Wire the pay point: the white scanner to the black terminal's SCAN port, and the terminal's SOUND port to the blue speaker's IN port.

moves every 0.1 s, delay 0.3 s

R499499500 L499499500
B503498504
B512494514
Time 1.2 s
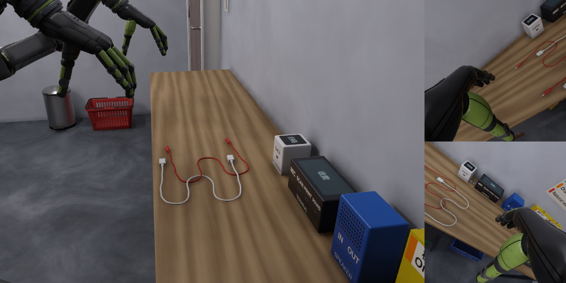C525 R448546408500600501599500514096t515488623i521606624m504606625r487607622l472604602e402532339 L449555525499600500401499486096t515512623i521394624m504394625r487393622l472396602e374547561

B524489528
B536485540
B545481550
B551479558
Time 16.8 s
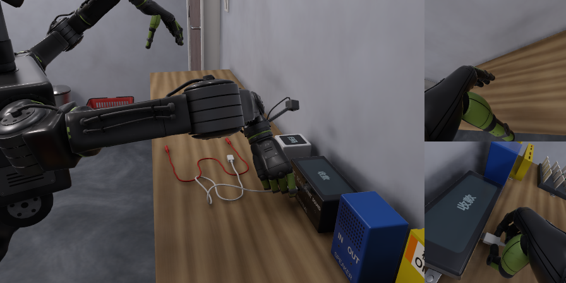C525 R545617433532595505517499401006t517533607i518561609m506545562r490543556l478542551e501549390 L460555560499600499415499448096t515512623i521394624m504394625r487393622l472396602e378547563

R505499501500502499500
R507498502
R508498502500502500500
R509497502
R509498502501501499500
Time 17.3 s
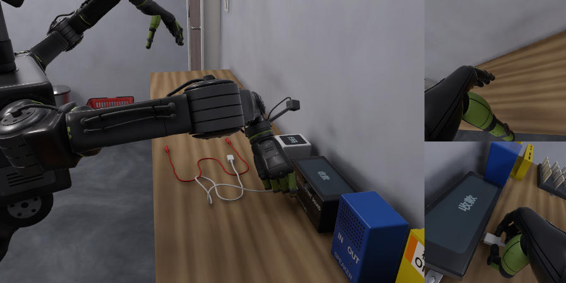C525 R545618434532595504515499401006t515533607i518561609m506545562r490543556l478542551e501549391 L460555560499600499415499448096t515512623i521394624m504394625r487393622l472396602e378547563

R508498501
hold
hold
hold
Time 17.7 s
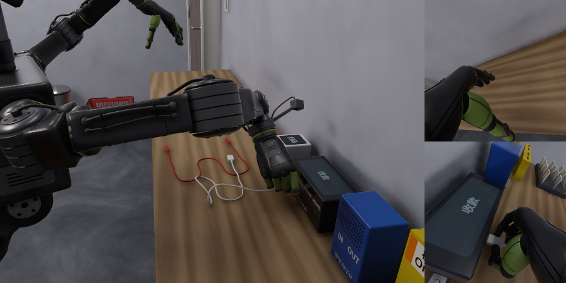C525 R547617434532595503513499401005t514533606i518561609m506545562r490543556l478542551e501550392 L460555560499600499415499448096t515512623i521394624m504394625r487393622l472396602e378547563

Rt507521488
hold
hold
R505498502500502500500
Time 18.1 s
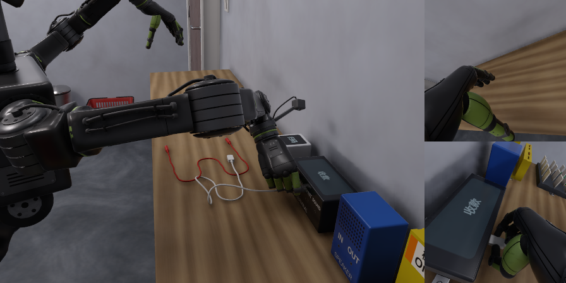C525 R548617434533594503513499401005t514533606i518561609m506545562r490543556l478542551e501550392 L460555560499600499415499448096t515512623i521394624m504394625r487393622l472396602e378547563

R507498502500504500500
hold
R505499501
hold
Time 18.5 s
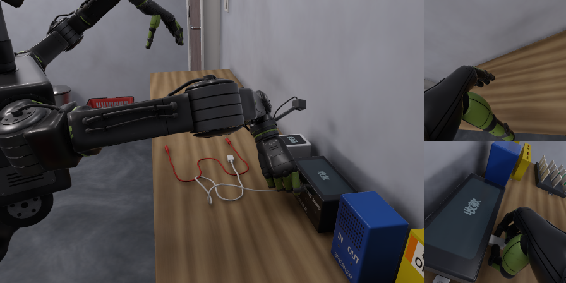C525 R548617434532595502510499400005t514533606i518561609m506545562r490543556l478542551e501550394 L460555560499600499415499448096t515512623i521394624m504394625r487393622l472396602e377547563

R503498501501500499500
hold
hold
R501498500500498499500
R499498500500497499500
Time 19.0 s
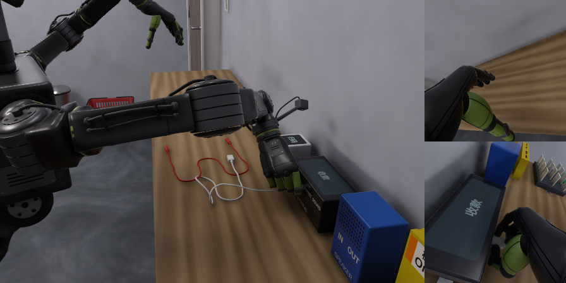C525 R549617434532595502509499400006t514533606i518561609m506545562r490543556l478542551e501550394 L460555560499600499415499448096t515512623i521394624m504394625r487393622l472396602e377547563

R498499499501496500500
R496499499501496500500t508521487
hold
hold
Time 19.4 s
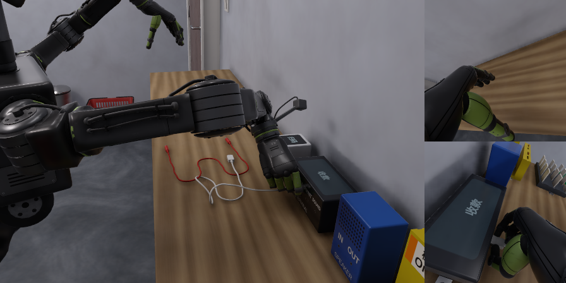C525 R548617434533594504513499401006t515533607i518561609m506545562r490543556l478542551e501550392 L461555560499600499415499448096t515512623i521394624m504394625r487393622l472396602e377547563

hold
hold
R498498499
hold
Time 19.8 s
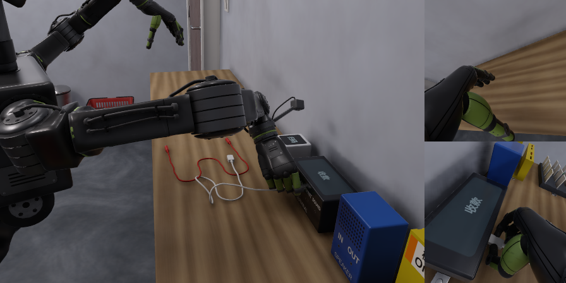C525 R548618434533594505515500401006t518532607i518560609m506545562r490543556l478542551e501549391 L461555560499600499415499448096t515512623i521394624m504394625r487393622l472396602e377547563

R498498499
hold
hold
Rt501512494i502488493
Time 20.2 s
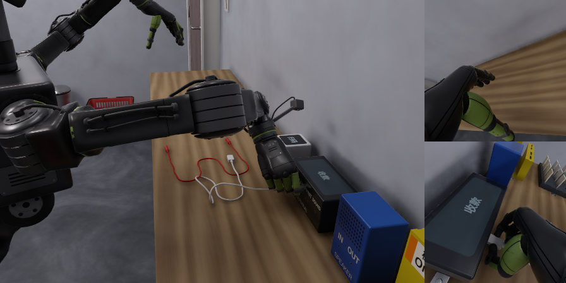C525 R547617434533594505515500401006t519532607i518560609m506545562r490543556l478542551e501549391 L461555560499600499415499448096t515512623i521394624m504394625r487393622l472396602e377547563

Rt500500499i500499500
Rt500498500i500502500
R499499499t500495501i500504500
R499499499t499492500i499510499m500499503r500499502l500499501
Rt498491500i499509499m500498507r500500504l500499503
Rt498497499i499505499m500498508r500499504
Rt499501499m500499507r500497504l501498506
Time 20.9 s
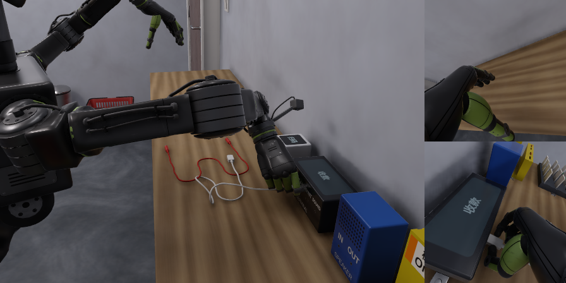C525 R547617434533594504515500401013t519527608i518564609m506545563r490543556l478542551e501549391 L460555560499600499415499448096t515512623i521394624m504394625r487393622l472396602e377547563

R500499499m500500505r500497504l501500503
Rm500500504r500499504l500500503
R500499499r500500504l500500502
Rr500500502l500500502
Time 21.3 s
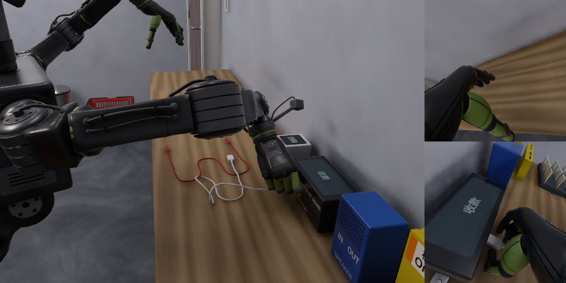C525 R547617434533594504515500401017t517524607i517569608m506543572r490540562l478539557e501549391 L461555560499600499415499448096t515512623i521394624m504394625r487393622l472396602e377547563

Rr500500502
Rl501500501
hold
R496494499
R490486498l500499500
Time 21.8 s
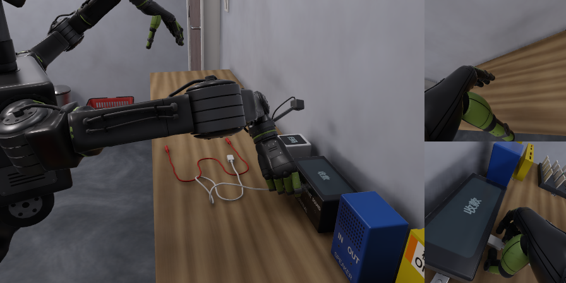C525 R548617434533594504515500401017t517525606i517569608m506543574r490540566l478540559e501549391 L461555560499600499415499448096t515512623i521394624m504394625r487393622l472396602e377547563

R481478497500497500500
R472473495500493501500
R465473494500487501500
R462477497501480501500e491483472
R464484507501475501500
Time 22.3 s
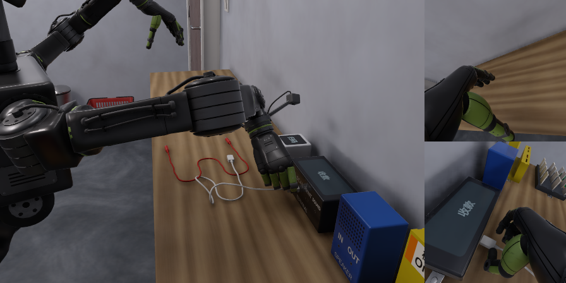C525 R542611433533594505518499402017t517525606i517569608m506543574r490540566l478539559e500545385 L461555560499600499415499448096t515512623i521394624m504394625r487393622l472396602e377547563

R470492522501473501500
R479499534501473501500
R486502541501473501500
R489504542501474502500
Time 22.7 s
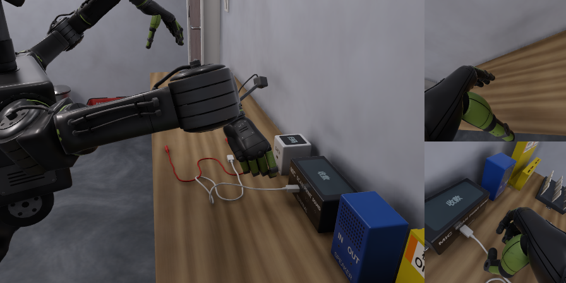C525 R526602435529594516547501412017t517525606i517569608m506543574r490540566l478539559e497539377 L460554559499600499415499448096t515512623i521394624m504394625r487393622l472396602e377547563

R490504542501474502500
R490504542501473501500e502500516
R491505542501473501500e502501515
R492507541501473501500e502503515
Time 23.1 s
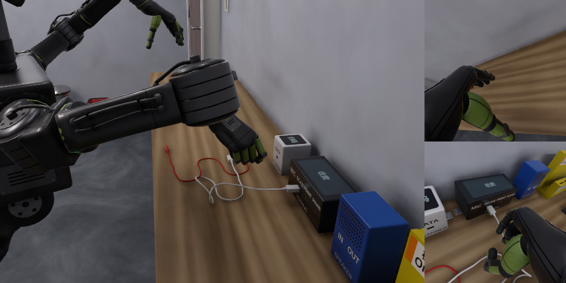C525 R520604450520595526574503433017t517525606i517569608m506543574r490540566l478539559e498539382 L461555560499600499415499448096t515512623i521394624m504394625r487393622l472396602e377547563

R492512540501474501500
R492518537501474501500
R494523533501474501500
R495523527500477501500
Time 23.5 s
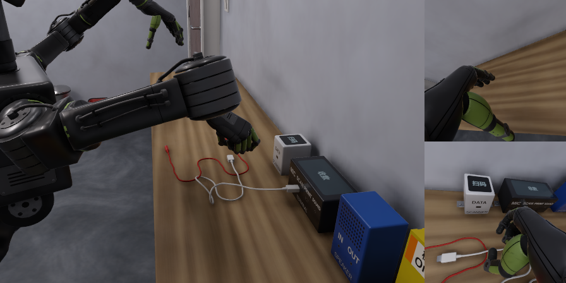C525 R515607471504595532596505473017t517525606i517569608m506543574r490540566l478539559e499540391 L460555560499600499415499448096t515512623i521394624m504394625r487393622l472396602e377547563

R496519519500483501500
R498513511501490501500
R499505504501496500500
hold
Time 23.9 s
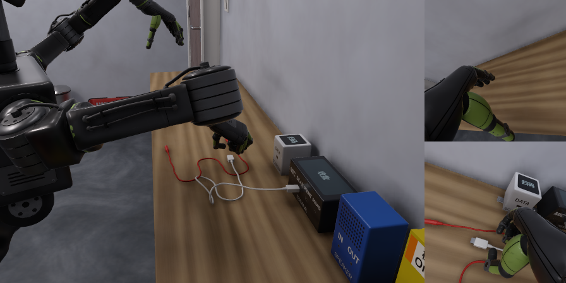C525 R512616485491595531599507508017t517525606i517569608m506543574r490540566l478539559e500546396 L461555560499600499415499448096t515512623i521394624m504394625r487393622l472396602e377547563

hold
hold
hold
hold
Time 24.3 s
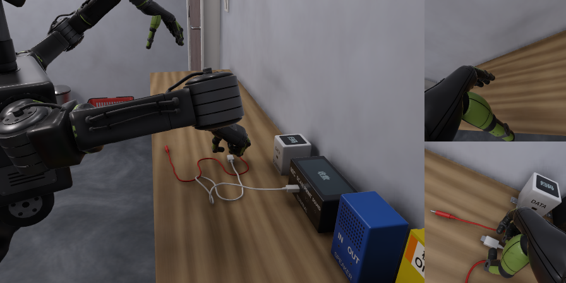C525 R511619487489595531599507514017t517525606i517569608m506543574r490540566l478539559e501548396 L460555560499600499415499448096t515512623i521394624m504394625r487393622l472396602e377547563

R500500498
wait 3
R501505497
R503512496501501500500
R503514497501502500500
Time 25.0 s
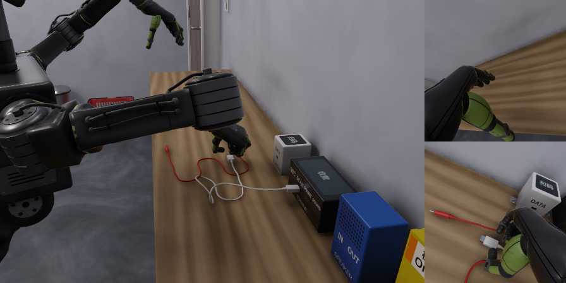C525 R511619487489595531599507514017t517525606i517569608m506543574r490540566l478539559e501548396 L460555560499600499415499448096t515512623i521394624m504394625r487393622l472396602e377547563

R501512498
R500509499
R499506499
R499503499
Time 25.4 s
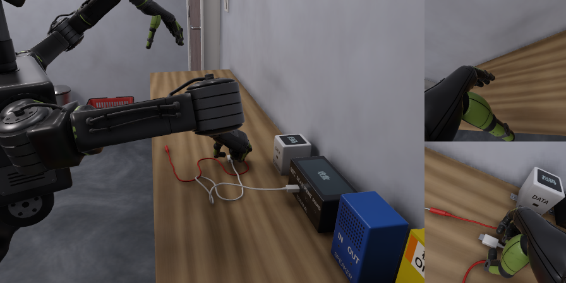C525 R513624486489594532599507512017t517525606i517569608m506543574r490540566l478539559e501551396 L460555560499600499415499448096t515512623i521394624m504394625r487393622l472396602e377547563

hold
hold
R499500499500500499500t500505500i500495500
R499500499500500498500
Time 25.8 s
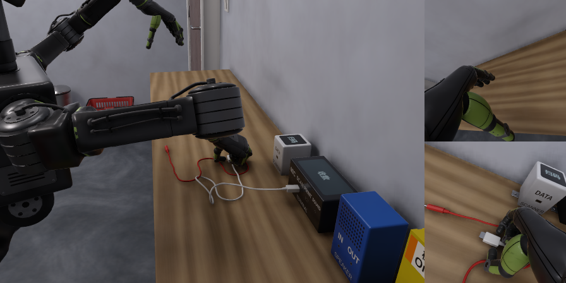C525 R513626486490594532599507512017t517525606i517569608m506543574r490540566l478539559e502552396 L460555560499600499415499448096t515512623i521394624m504394625r487393622l472396602e377547563

hold
Ri500495500
Rt500501500i500495500
Rt500501500i501495500
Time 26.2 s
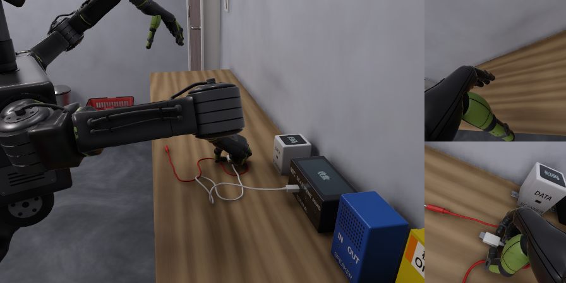C525 R513626486492594532599504512011t517529606i517566608m506543574r490540566l478539559e502552397 L460555560499600499415499448096t515512623i521394624m504394625r487393622l472396602e377547563

Rt500502500i501495500
Rt500503500i501494500
Rt500502500i500497500
Rt501502498i501496497m500500499r500500499
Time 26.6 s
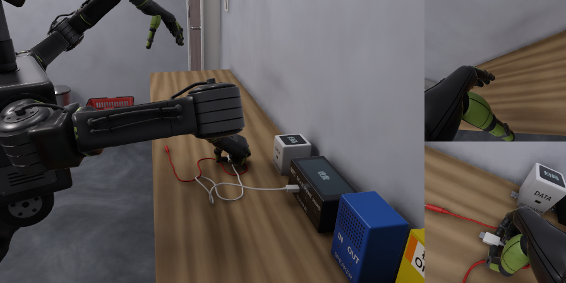C525 R513626486492594532599504512008t517530606i518563608m506543574r490540566l478539559e502552397 L460555560499600499415499448096t515512623i521394624m504394625r487393622l472396602e377547563

Rt501507496i501492495m500500497r500500497l501501498
Rt501510495i502489494
Rm500500497r500500497l501501497
R499499499t501511495i502488494m500500497r500500497
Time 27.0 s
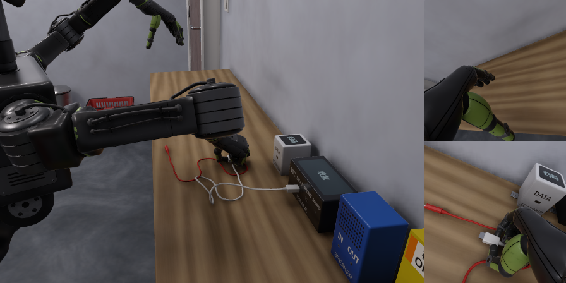C525 R513626486492594532599504512006t518531606i518561608m506543574r490540566l478539559e502552397 L460555560499600499415499448096t515512623i521394624m504394625r487393622l472396602e377547563

R499492499t502518491i504482489m500500497l500500498
R499484498t502521488i504479486m500500497r500500497l500500498
R500479496500501500500m500500497l500500498
R500479495500503500500t503522487i505478486m500500497r500501497l500501498
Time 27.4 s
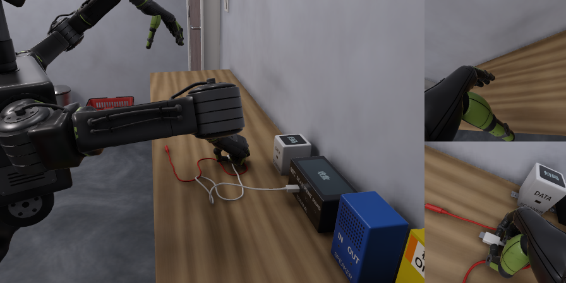C525 R513626486492594532599505512005t518532606i518561608m506543570r490540562l479540556e501552396 L460555560499600499415499448096t515512623i521394624m504394625r487393622l472396602e377547563

R501481493500510500500m500500497r500501497l500501498e497487502
R500484492500518499500l500501498
R499485491500523499500t502522487m500501498r500501498l500501498
R500484490500526499500
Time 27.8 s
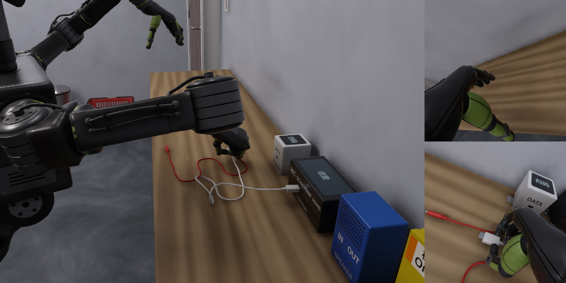C525 R513618485493594532600505508005t518532606i518561609m506543566r490541559l478540553e501547395 L460555560499600499415499448096t515512623i521394624m504394625r487393622l472396602e377547563

R501485489500527499500
R500486487500528499500i505479485m500501499r500501499
R500488485499528499500
R502490484499527499500
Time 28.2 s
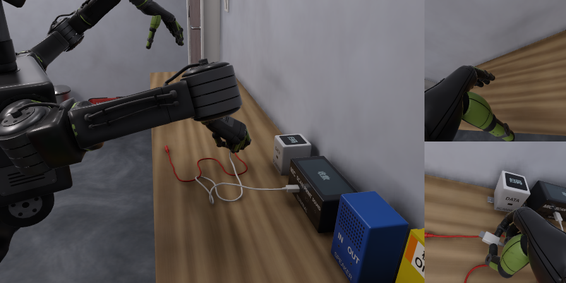C525 R514612481506594532596503474005t519532607i518560609m506544564r490542557l478542551e499543401 L460555560499600499415499448096t515512623i521394624m504394625r487393622l472396602e377547563

R503495484499528500500
R504500484499528500500
R505507487499527499500e497502518
R507511492500527499500e495500523
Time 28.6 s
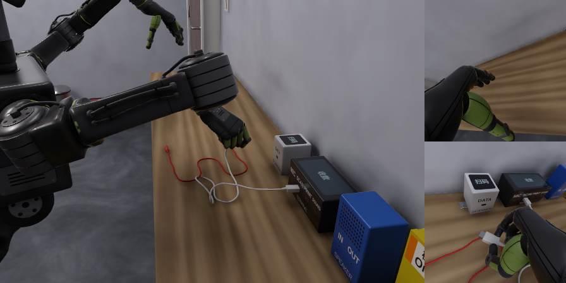C525 R515607475519595526578502437006t519532607i518560609m506545563r490542556l478542551e498542407 L460555560499600499415499448096t515512623i521394624m504394625r487393622l472396602e377547563

R508513497500527500500e495506527
R508514500499526500500e494509528
R507513501499521500500e493507526
R507509501500515500500e494504519
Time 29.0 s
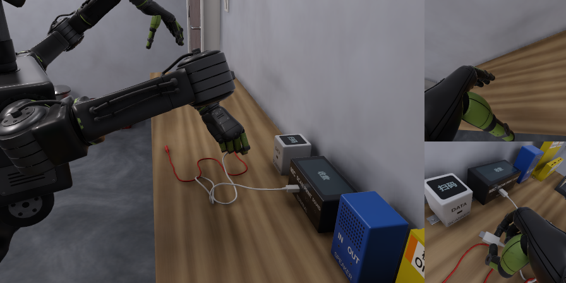C525 R518611470528595516546501411006t519532607i518560609m506545563r490542556l478542551e496543416 L460555560499600499415499448096t515512623i521394624m504394625r487393622l472396602e377547563

R510507500500509500500e497507511
R512506500
R508503500
hold
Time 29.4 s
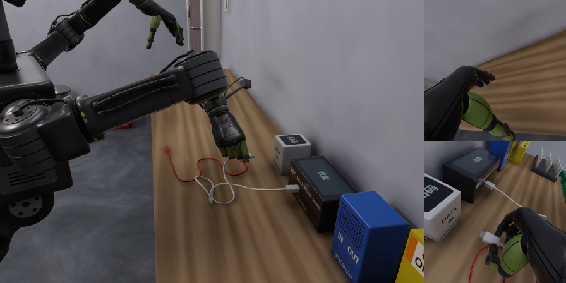C525 R522616471531595506519500402006t519532607i518560609m506545563r490542556l478542551e494546424 L460555560499600499415499448096t515512623i521394624m504394625r487393622l472396602e377547563

hold
hold
R508498500
R517498501
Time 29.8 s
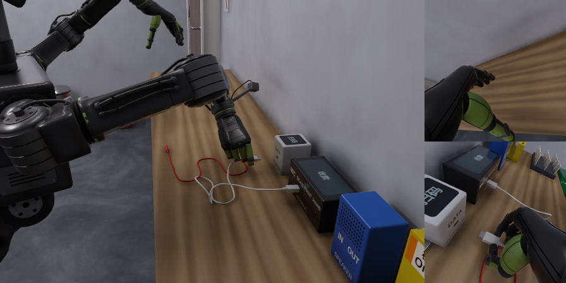C525 R525618471531595505517500402006t519532607i518560609m506545563r490542556l478542551e494547424 L460555560499600499415499448096t515512623i521394624m504394625r487393622l472396602e377547563

R519499502t500522486i505478484r499501500
R518499502
R515498501
R512499500
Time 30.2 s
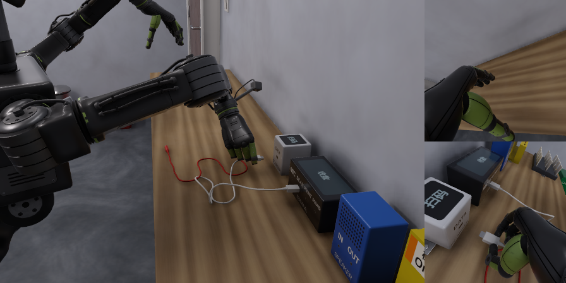C525 R529618472531595505517500402006t519532607i518560609m506545563r490542556l478542551e494548426 L460555560499600499415499448096t515512623i521394624m504394625r487393622l472396602e377547563

R509499500
R507499500
R507499500
R507499500500500499500
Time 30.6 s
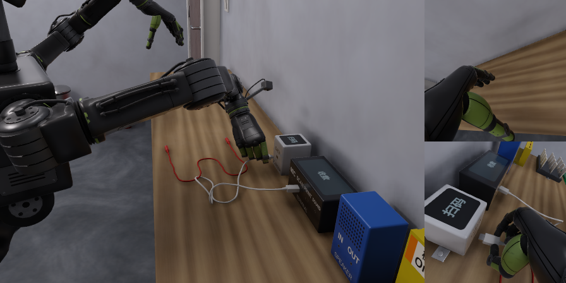C525 R535618473531595505517500402005t516533606i518561609m506545563r490543556l478542551e493550428 L460555560499600499415499448096t515512623i521394624m504394625r487393622l472396602e377547563

hold
hold
hold
R503499499
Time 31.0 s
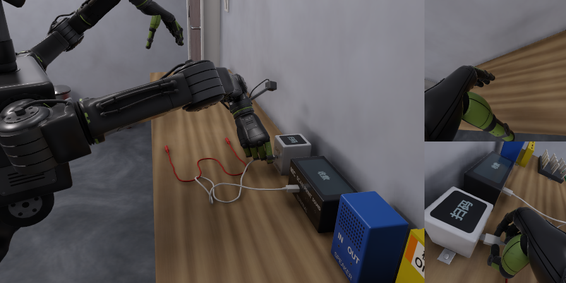C525 R537618474531595505518499402005t514533606i518561609m506545563r490543556l478542551e493551429 L460555560499600499415499448096t515512623i521394624m504394625r487393622l472396602e377547563

R502499499t506521488
R499499499
R495499498
R492499497
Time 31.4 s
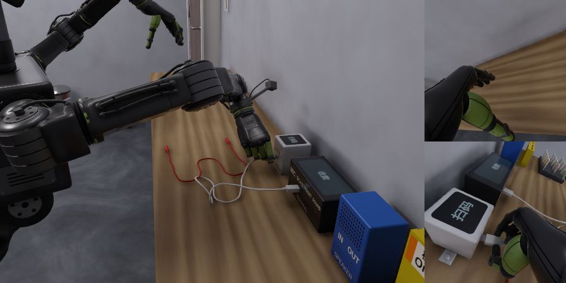C525 R538618474532595505518499402005t514533606i518561609m506545563r490543556l478542551e493551429 L460555560499600499415499448096t515512623i521394624m504394625r487393622l472396602e378547563

R491498497
R493498498
hold
hold
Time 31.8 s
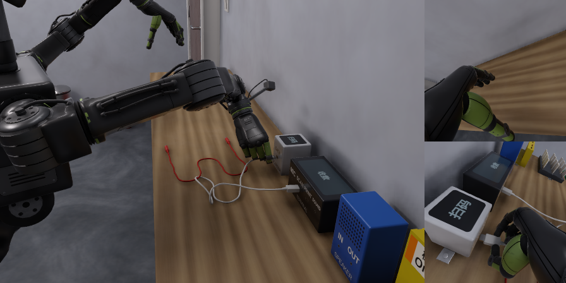C525 R536618473532595505518500402005t514533606i518561609m506545563r490543556l478542551e493550427 L461555560499600499415499448096t515512623i521394624m504394625r487393622l472396602e377547563

hold
R501499498500503498500
R502499498499506496500
R503500498498506496500
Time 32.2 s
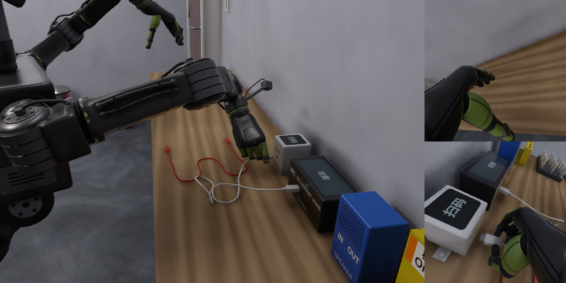C525 R535617473532595505518500402005t514533606i518561609m506545563r490543556l478542551e493550427 L460555560499600499415499448096t515512623i521394624m504394625r487393622l472396602e377547563

R502499499499506496500
R501499499
R500499498500501499500
Rt507521487
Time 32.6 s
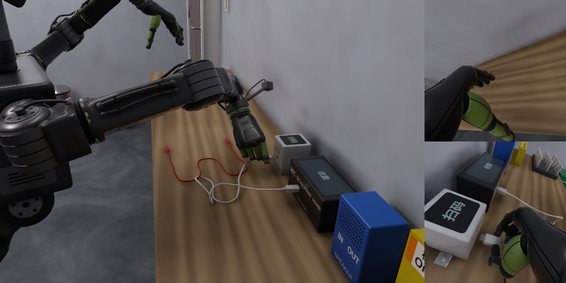C525 R536618473537593501510497401005t514533606i518561609m506545563r490543556l478542551e492552430 L460555560499600499415499448096t515512623i521394624m504394625r487393622l472396602e377547563

hold
R500499499
R502499499
R504500499
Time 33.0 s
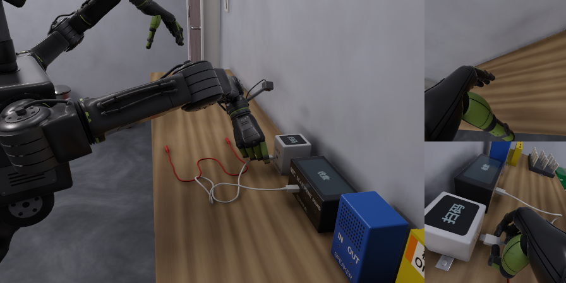C525 R536618473538592500508497400005t516533607i518561609m506545563r490543556l478542551e492552431 L460555560499600499415499448096t515512623i521394624m504394625r487393622l472396602e377547563

R505499499
R505499499
R507498499500500499500
R509499500
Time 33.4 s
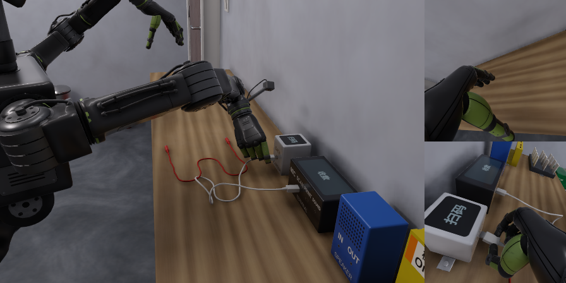C525 R537618473538592500508497400006t518532607i518560609m506545563r490543556l478542551e492552431 L460555560499600499415499448096t515512623i521394624m504394625r487393622l472396602e377547563

hold
R507499499
hold
hold
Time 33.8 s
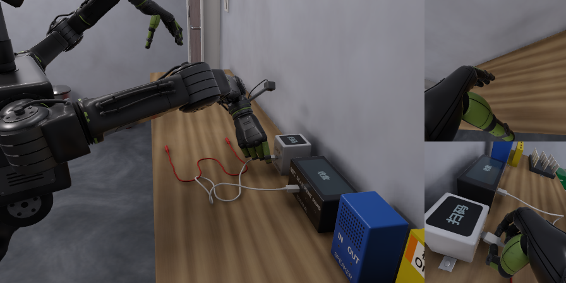C525 R538618473538592500508496400006t518532607i518561609m506545563r490543556l478542551e491553432 L460555560499600499415499448096t515512623i521394624m504394625r487393622l472396602e378547563

hold
R502498498
R500499498
R500499500
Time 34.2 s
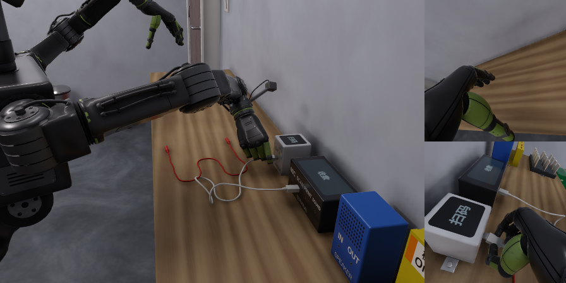C525 R539618473538592500508496400006t518532607i518561609m506545563r490543556l478542551e491553432 L460555560499600499415499448096t515512623i521394624m504394625r487393622l472396602e378547563

R500499501
R500499501t502522487
R500499501
R500499501
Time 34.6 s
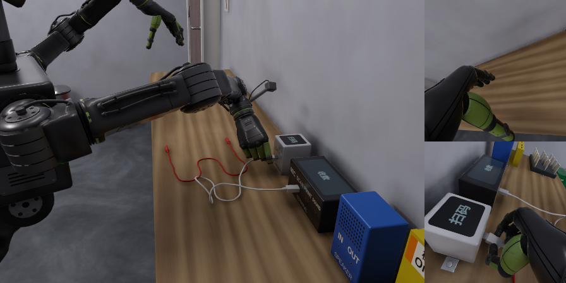C525 R538618474539592500508497400006t519532607i518560609m506545563r490543556l478542551e491553432 L461555560499600499415499448096t515512623i521394624m504394625r487393622l472396602e378547563

R500499501
hold
R501499500
hold
